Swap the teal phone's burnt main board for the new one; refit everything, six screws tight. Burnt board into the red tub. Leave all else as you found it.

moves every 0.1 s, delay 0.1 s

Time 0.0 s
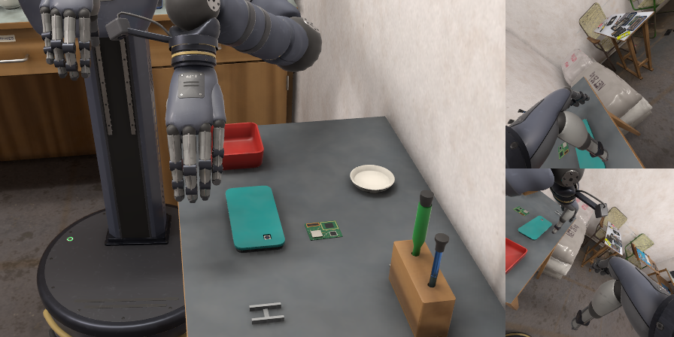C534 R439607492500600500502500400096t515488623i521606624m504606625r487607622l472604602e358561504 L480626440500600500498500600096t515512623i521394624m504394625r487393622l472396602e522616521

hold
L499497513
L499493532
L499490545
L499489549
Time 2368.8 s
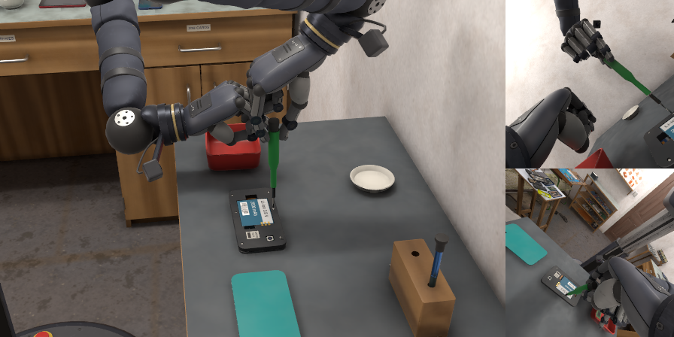C534 R511617448496600505403498476001t515537624i516561625m507545563r490543556l478542551e482543406 L511632476585549519449586506000t521456581i517452624m506456574r490460566l477462560e440596540

R500502499
R500503500
R500503500
R500503500500501500500
R501503499500507500500e500499498
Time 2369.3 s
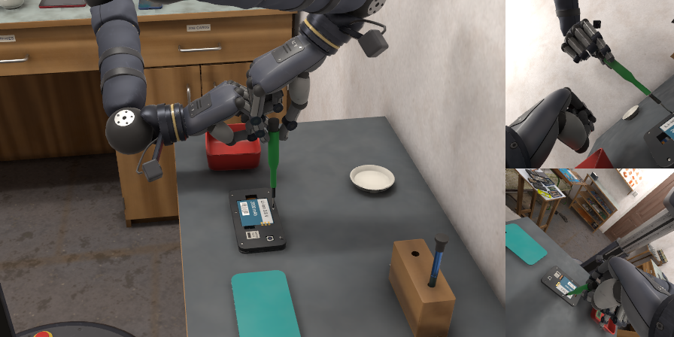C534 R511617448497600505403498476001t515537624i516561625m507545563r490543556l478542551e482544406 L511632476585549519449586506000t521456581i517452624m506456574r490460566l477462560e440596540

R501503499500515500500
R501503498500524500500
R500503498500530501500
R500503497500533501500
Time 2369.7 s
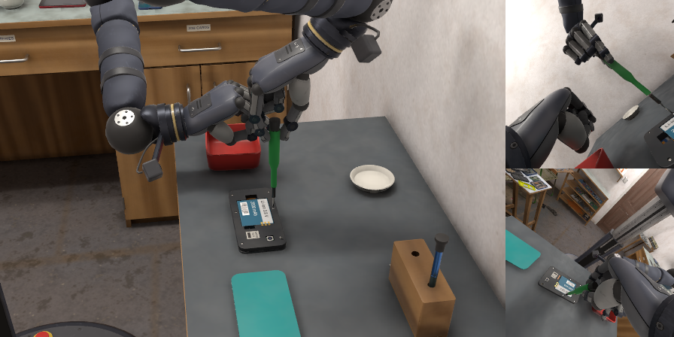C534 R511617448498600506400498496001t514537624i516561625m507545563r490543556l478542551e482544403 L511632476585549519449586506000t521456581i517452624m506456574r490460566l477462560e440595539

R499503498500534500500e490504470
R499503498500535500500
R499503498500535500500
R499503499500534500500e484504467
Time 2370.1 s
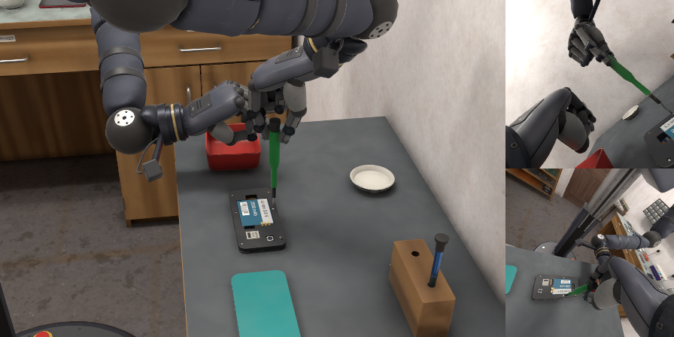C534 R511617447500600506410498543001t514537624i516561625m507545563r490543556l478542551e477546391 L511632476585549519449586506000t521456581i517452624m506456574r490460566l477462560e440595539

R499503499500533500500t504518493
R499503499501527500500
R500503499501520500500
R500503499500511500500
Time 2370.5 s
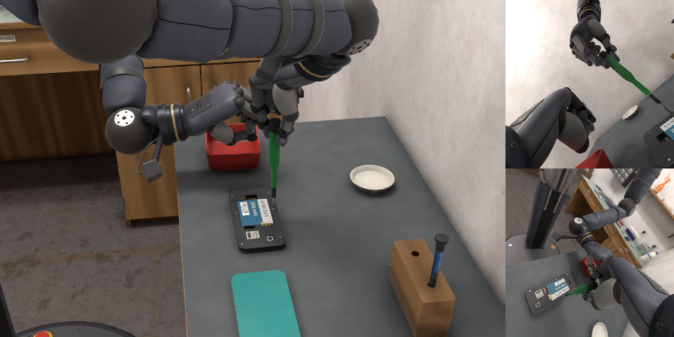C534 R511617447503600506438498579001t514537624i516561625m507545563r490543556l478542551e471547379 L510632476585549519449586506000t521456581i517452624m506456574r490460566l477462560e440595539

hold
R500503500500501500500
hold
R499503499500501501500
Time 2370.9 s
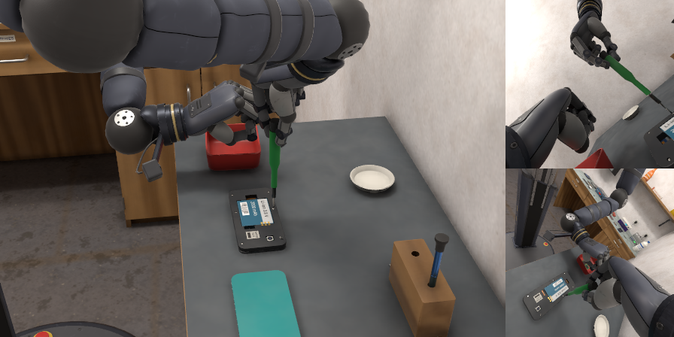C534 R511617447504600506446498584001t515537624i516561625m507545563r490543556l478542551e469547377 L511632476585549519449586506000t521456581i517452624m506456574r490460566l477462560e440595539

R499503498500507501500e497498494
R499503498500514500500
R499503498499523500500
R499503499499530500500
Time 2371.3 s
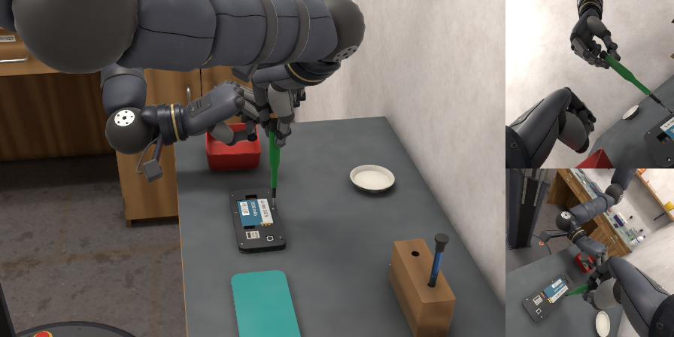C534 R511617447504600505455497589001t515537624i516561625m507545563r490543556l478542551e468546374 L511632476585549519449586506000t521456581i517452624m506456574r490460566l477462560e440596539

R498503499500534500500
R498503499500535500500t505519493e487491480
R498503499500534500500
R498504500500533500500e490495487
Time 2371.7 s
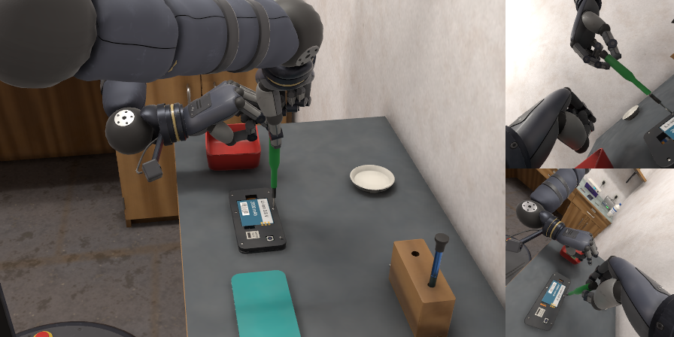C534 R511617447506600502501498600001t515537624i516561625m507545563r490543556l478542551e462544365 L510632476585549519449586506000t521456581i517452624m506456574r490460566l477462560e440596539

R498504501500532500500e485511490
R498503500500532500500e480524493
R499503499500528500500
R500503499500521500500
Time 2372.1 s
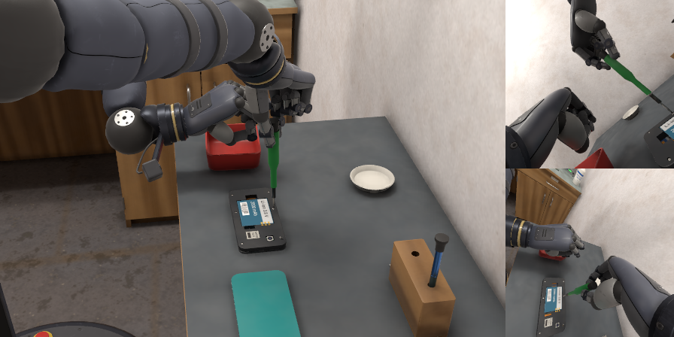C534 R510617447507600499546498589001t517537624i516561625m507545563r490543556l478542551e456547361 L511632476585549519449586506000t521456581i517452624m506456574r490460566l477462560e440596540

R500503500500513500500t501519493
R500503500
hold
hold
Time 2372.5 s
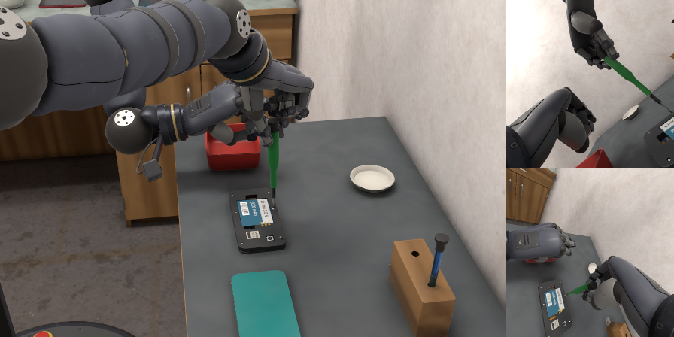C534 R510617447507600498563497577001t516537624i516561625m507545563r490543556l478542551e453552361 L511632476585549519449586506000t521456581i517452624m506456574r490460566l477462560e440596539

R499503499500507501500
R499503499500515501500
R499503499500524500500
R499503500500530500500
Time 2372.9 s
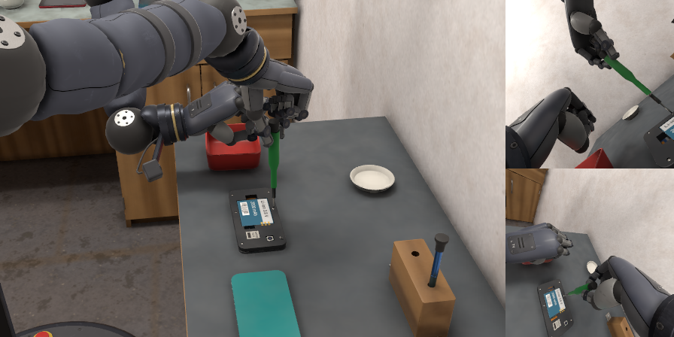C534 R510617447506600497574498568001t516537624i516561625m507545563r490543556l478542551e451556362 L511632476585549519449586506000t521456581i517452624m506456574r490460566l477462560e440596539

R499503501500534500500
R500503501499535500500
R499503501499535500500e502523524
R499503501500534500500
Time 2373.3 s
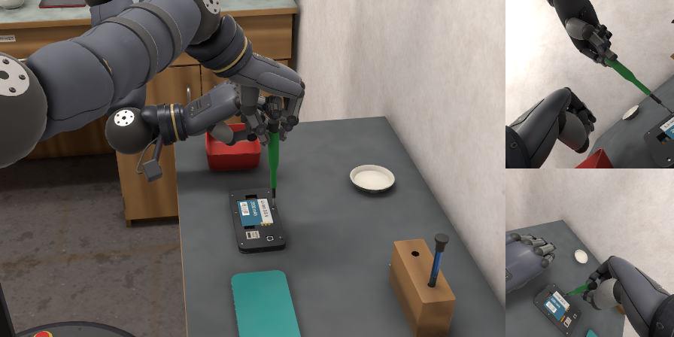C534 R510617447504600495595497531001t516537624i516561625m507545563r490543556l478542551e449565368 L510632476585549519449586506000t521456581i517452624m506456574r490460566l477462560e440596539

R500503500500534500500
R500503500499533501500
R499503501499528501500
R499503501499520500500
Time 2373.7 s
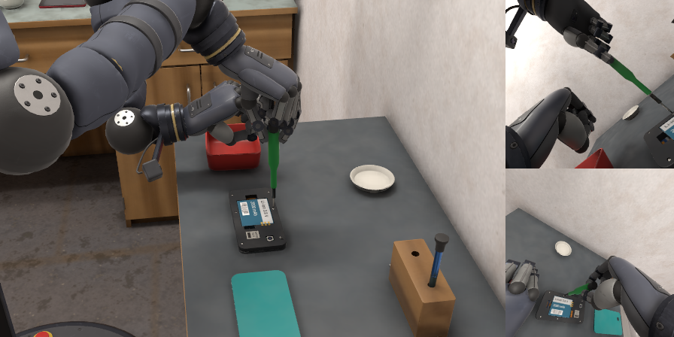C534 R510617447502600494598497483001t516537624i516561625m507545563r490543556l478542551e451573380 L511632476585549519449586506000t521456581i517452624m506456574r490460566l477462560e440595539

R499503500499511500500
hold
hold
R500501499
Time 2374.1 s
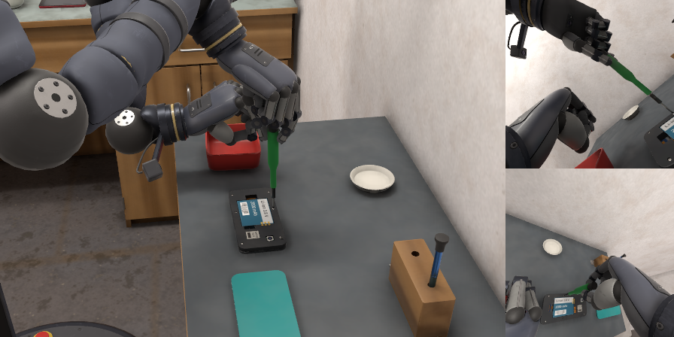C534 R509617448501600494594497465001t516537624i516561625m507545563r490543556l478542551e452577386 L511632476585549519449586506000t521456581i517452624m506456574r490460566l477462560e440595539

R500499499
R500497500e503497499
R500496500500499500500e504495497
R501497499500489500500
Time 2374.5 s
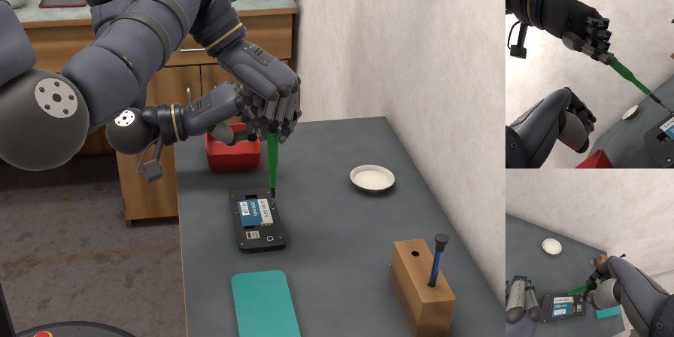C534 R509617447500600493594497465001t516537624i516561625m507545563r490543556l478542551e453575385 L511632476585549519449586506000t521456581i517452624m506456574r490460566l477462560e440595539

R501499498500476500500
R500500498500461500500
R500500498500450500500e493470456
R500500498500445500500
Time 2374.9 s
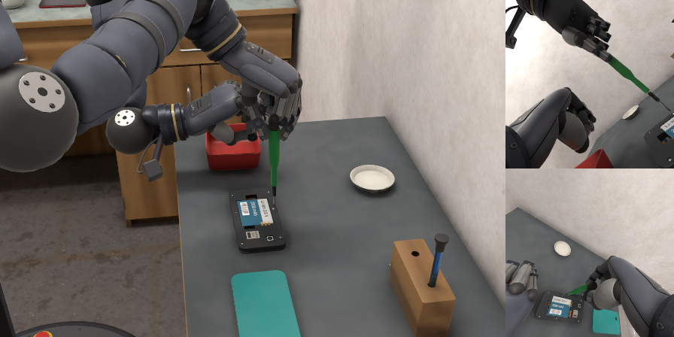C534 R510616447502600493600497497001t516537624i516561625m507545563r490543556l478542551e451571376 L511632476585549519449586506000t521456581i517452624m506456574r490460566l477462560e440595539

R500500499501445500500
R500499500501451500500e507460476
R501499500501459500500e515460486
R502499499501464501500
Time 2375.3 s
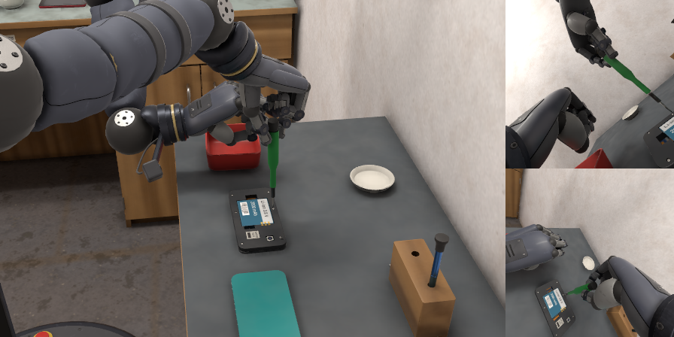C534 R510617446506600496573498568001t516537624i516561625m507545563r490543556l478542551e451555362 L511632476585549519449586506000t521456581i517452624m506456574r490460566l477462560e440596540

R502499499501466501500
R502499499501468500500
R502500500501468500500
R501500500500466500500
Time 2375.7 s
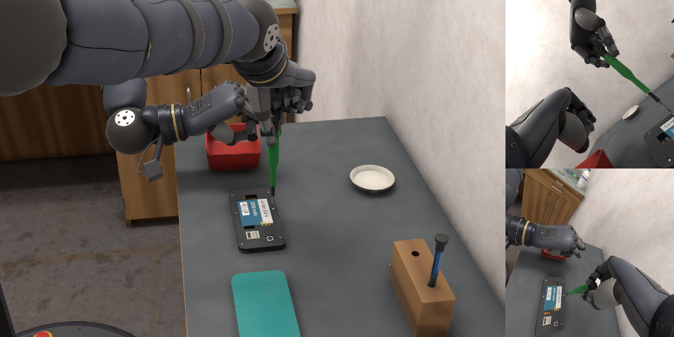C534 R510617446507600500531498595001t516537624i516561625m507545563r490543556l478542551e458544361 L511632476585549519449586506000t521456581i517452624m506456574r490460566l477462560e440596540

R501499501500462500500e515503518
R500499501501458500500
R501499502501452500500
R501501502500447501500e529503544
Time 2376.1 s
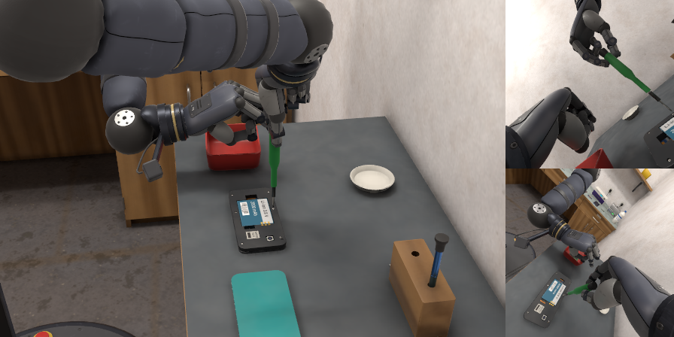C534 R511616446506600504477497597001t516537624i516561625m507545563r490543556l478542551e464545369 L511632476585549519449586506000t521456581i517452624m506456574r490460566l477462560e440595539

R502500502500444500500
R501499502500443500500
R500500501499443500500e523493553
R500500501499444499500
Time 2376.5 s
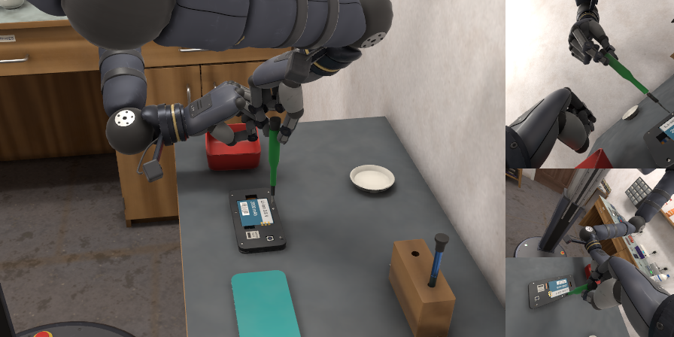C534 R511616447499600508409496541001t516537624i516561625m507545563r490543556l478542551e479545394 L511632476585549519449586506000t521456581i517452624m506456574r490460566l477462560e440595539

R501499501499452499500
R500500500498463499500e509493529
R501501499498478499500
R500501499499491500500
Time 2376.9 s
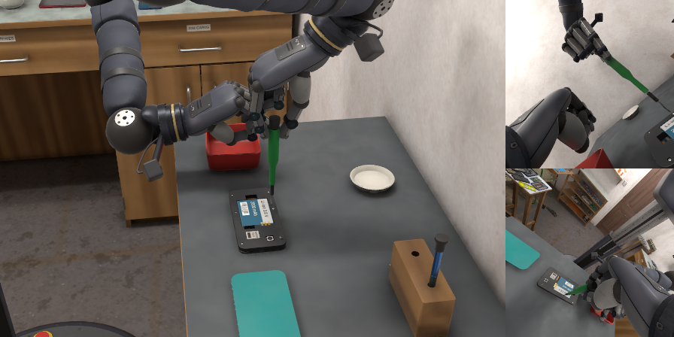C534 R511616448496600506401497483001t516537624i516561625m507545563r490543556l478542551e482543405 L511632476585549519449586506000t521456581i517452624m506456574r490460566l477462560e440595539

R500501499
hold
R500501500
hold
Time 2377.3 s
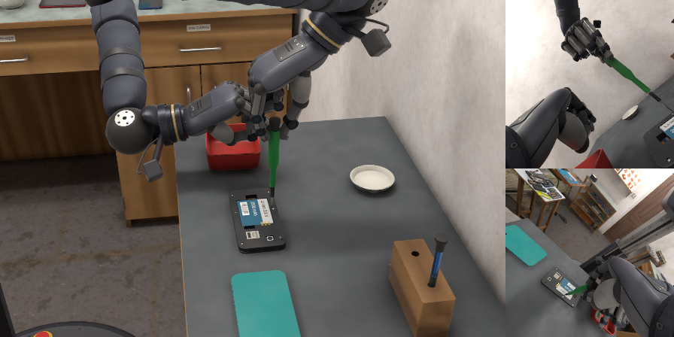C534 R511617447495600505403497476001t516537624i516561625m507545563r490543556l478542551e483542407 L511632476585549519449586506000t521456581i517452624m506456574r490460566l477462560e440595539

hold
R500499500501500499500
R500499500502500498500
hold
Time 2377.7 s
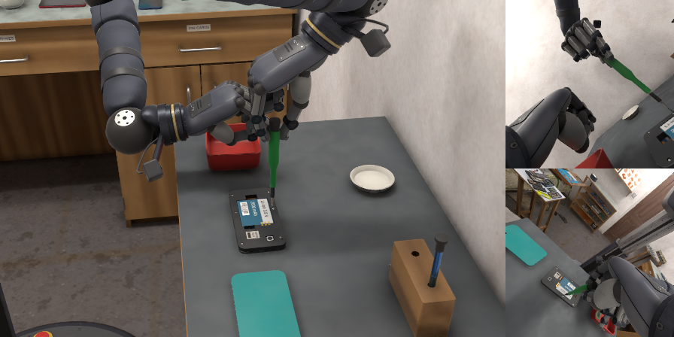C534 R511617448496600506403497476001t516537624i516561625m507545563r490543556l478542551e483542406 L511632476585549519449586506000t521456581i517452624m506456574r490460566l477462560e440595539

R499500500
Rt501519493
hold
R500500500
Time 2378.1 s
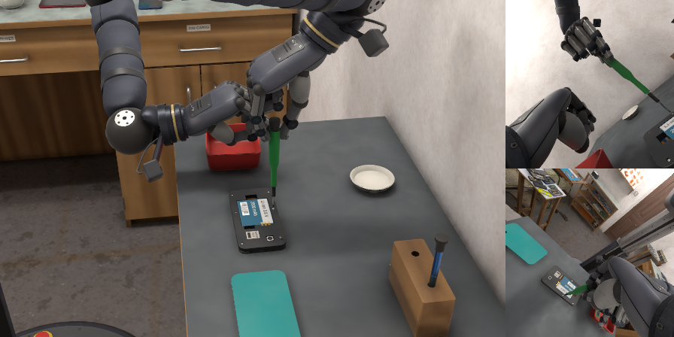C534 R511617447497600507403499476001t516537624i516561625m507545563r490543556l478542551e482542405 L511632476585549519449586506000t521456581i517452624m506456574r490460566l477462560e440595539

hold
hold
R500501500
R500501500
hold
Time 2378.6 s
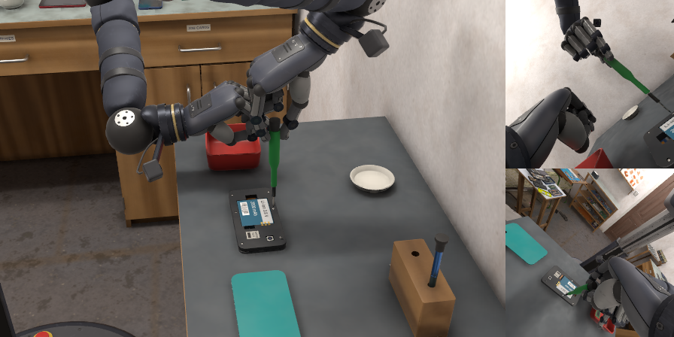C534 R511617447497600507403499476001t516537624i516561625m507545563r490543556l478542551e482542405 L511632476585549519449586506000t521456581i517452624m506456574r490460566l477462560e440595539

hold
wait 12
R500500499
hold
hold
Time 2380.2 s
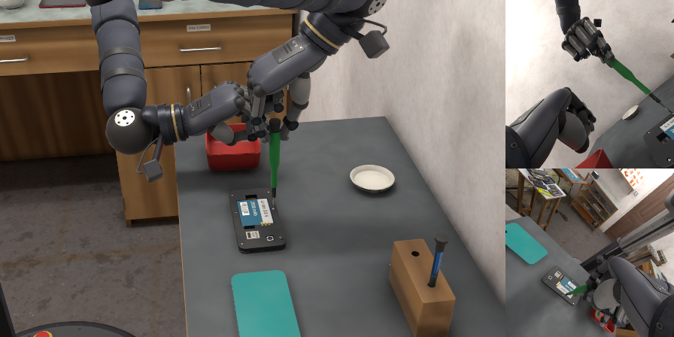C534 R511617447497600507403499476001t516537624i516561625m507545563r490543556l478542551e482542405 L511632476585549519449586506000t521456581i517452624m506456574r490460566l477462560e440595539

R499500500
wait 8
R500499501
hold
hold
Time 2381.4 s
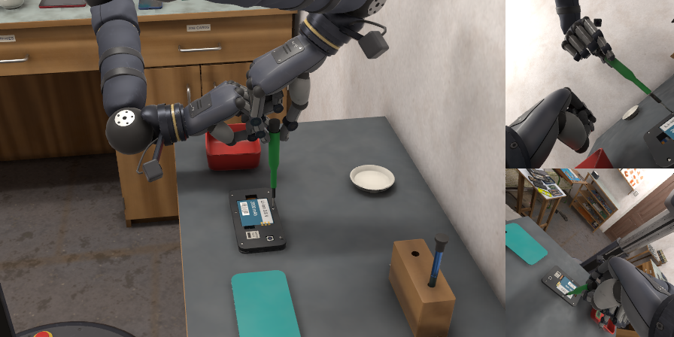C534 R511617447497600507403499476001t516537624i516561625m507545563r490543556l478542551e482542405 L511632476585549519449586506000t521456581i517452624m506456574r490460566l477462560e440595539

hold
R500501500
R500502500
hold
hold
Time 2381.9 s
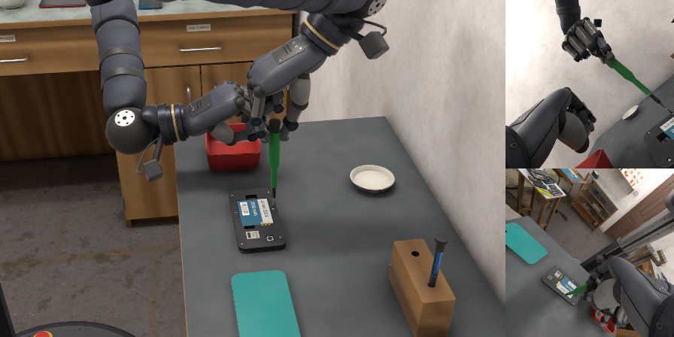C534 R511617447497600507403499476001t516537624i516561625m507545563r490543556l478542551e482543405 L511632476585549519449586506000t521456581i517452624m506456574r490460566l477462560e440595539

R500502500
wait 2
R500503500500501500500
R500503500500507500500
R500502500500515500500
R500503499500524500500
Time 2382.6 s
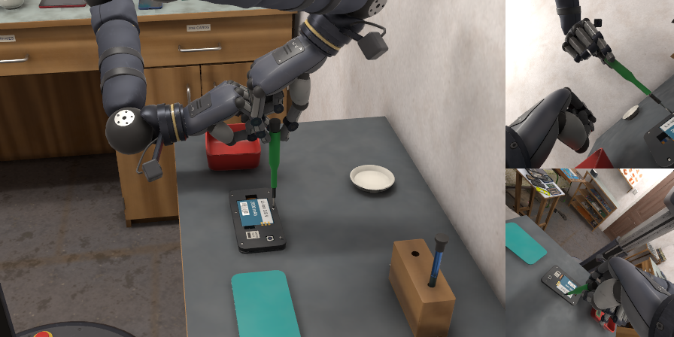C534 R511617448497600507402499479001t515537624i516561625m507545563r490543556l478542551e482543405 L511632476585549519449586506000t521456581i517452624m506456574r490460566l477462560e440595539

R500503498500530500500e494503478
R500502498500533500500
R500502498500534500500
R500503499500535500500
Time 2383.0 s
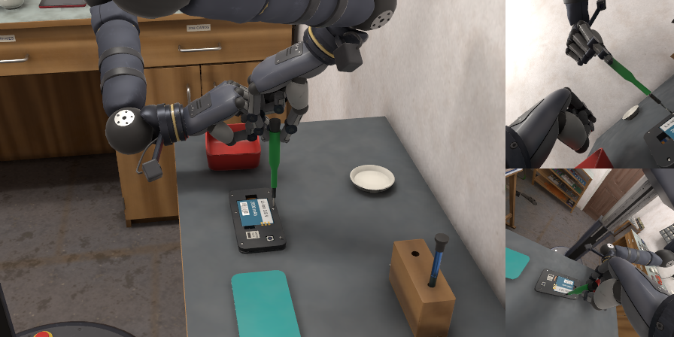C534 R511617447501600507403499525001t515537624i516561625m507545563r490543556l478542551e479545394 L511632476585549519449586506000t521456581i517452624m506456574r490460566l477462560e440596539

R499503499500535500500
R499502499500534500500e485502468
R499502498500533500500
R500502498501528500500
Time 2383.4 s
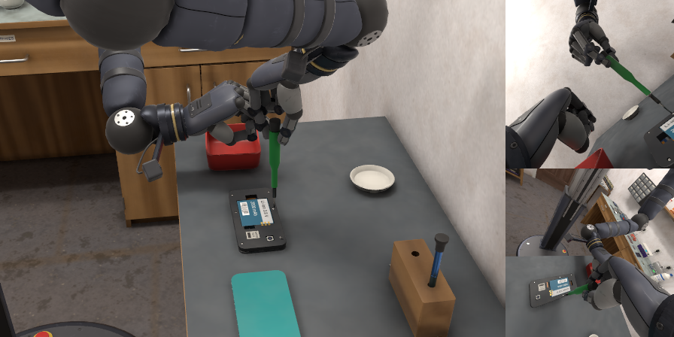C534 R511617447504600505427499569001t514537624i516561625m507545563r490543556l478542551e472546381 L510632476585549519449586506000t521456581i517452624m506456574r490460566l477462560e440596540

R500502499501520500500
R500502500500511500500
R500502500
hold
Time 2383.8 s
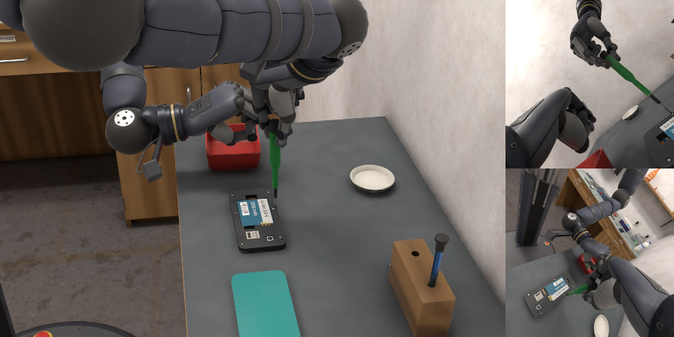C534 R511618447505600505446499584001t514537624i516561625m507545563r490543556l478542551e469547376 L511632476585549519449586506000t521456581i517452624m506456574r490460566l477462560e440596540

hold
R500501499
R500499499
R500497500
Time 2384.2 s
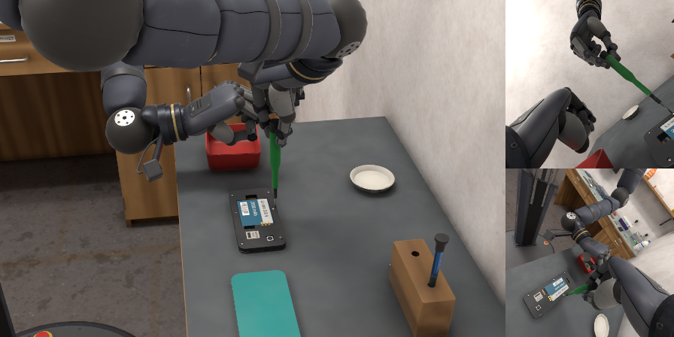C534 R511618447505600505446499584001t514537624i516561625m507545563r490543556l478542551e469547376 L511632476585549519449586506000t521456581i517452624m506456574r490460566l477462560e440596540

R500496500t504519493
R500496500
hold
R499500500
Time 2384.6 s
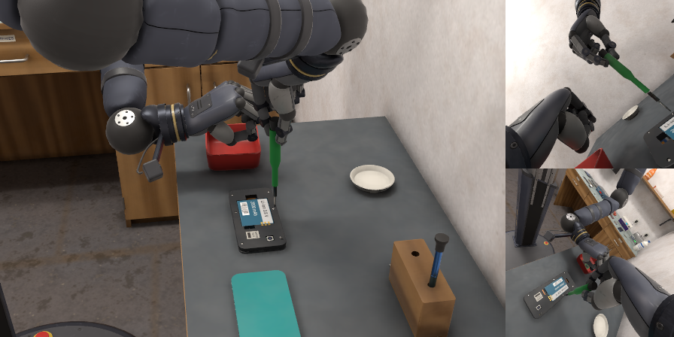C534 R511616447505600505446499584001t515536624i516561625m507545563r490543556l478542551e469546376 L511632476585549519449586506000t521456581i517452624m506456574r490460566l477462560e440596540

hold
R500502500
hold
hold
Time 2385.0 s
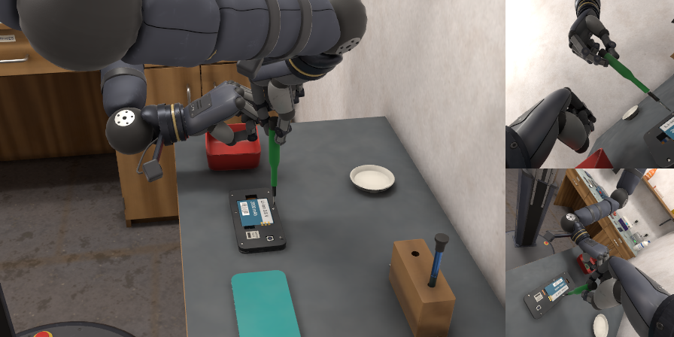C534 R511617447505600505446499584001t515536624i516561625m507545563r490543556l478542551e469546376 L511632476585549519449586506000t521456581i517452624m506456574r490460566l477462560e440596540

hold
hold
R499501500
hold
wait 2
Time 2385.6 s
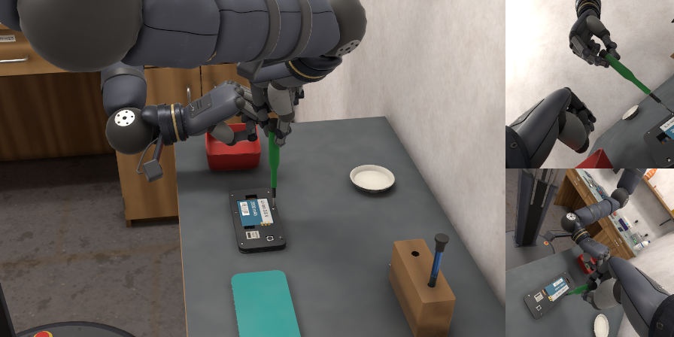C534 R511617447505600505446499584001t515536624i516561625m507545563r490543556l478542551e469547376 L511632476585549519449586506000t521456581i517452624m506456574r490460566l477462560e440596540

hold
hold
hold
hold
hold
R500499501
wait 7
R500501500
hold
hold
hold
hold
hold
hold
R499499500
hold
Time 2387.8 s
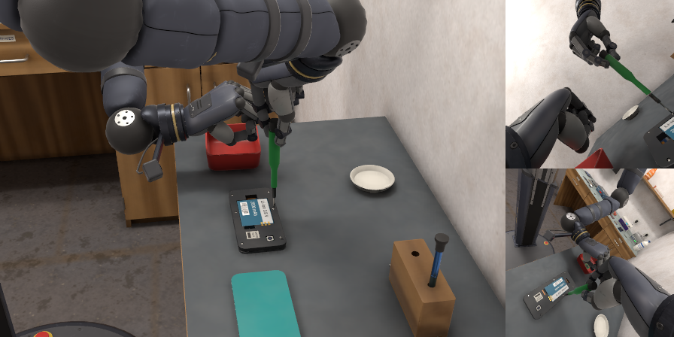C534 R511617447505600505446499584001t515536624i516561625m507545563r490543556l478542551e469547376 L511632476585549519449586506000t521456581i517452624m506456574r490460566l477462560e440596540

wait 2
R500501500
R500502500
R500502500t504520493i502484494e503497502
Re502497501
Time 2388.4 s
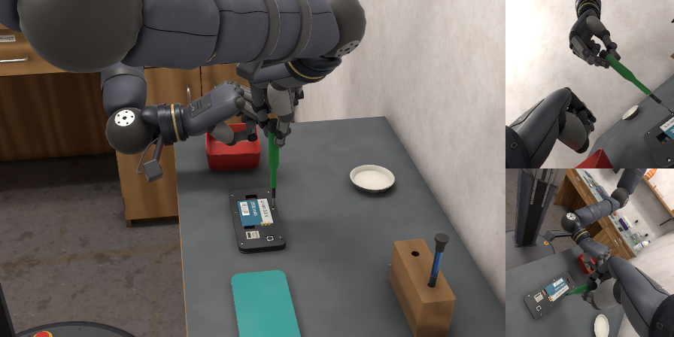C534 R511617447505600505446499584001t515536624i516561625m507545563r490543556l478542551e469546376 L511632476585549519449586506000t521456581i517452624m506456574r490460566l477462560e440596540

hold
hold
R500501500
Rt502518493i503482494
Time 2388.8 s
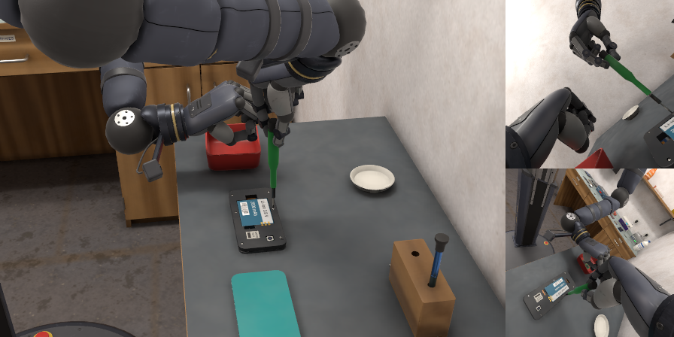C534 R511617447505600505446499584001t517537624i515562625m507545563r490543556l478542551e469546376 L511632476585549519449586506000t521456581i517452624m506456574r490460566l477462560e440596539

hold
R500502500
R500503500
hold
R500503499500506500500
R501503499500513501500
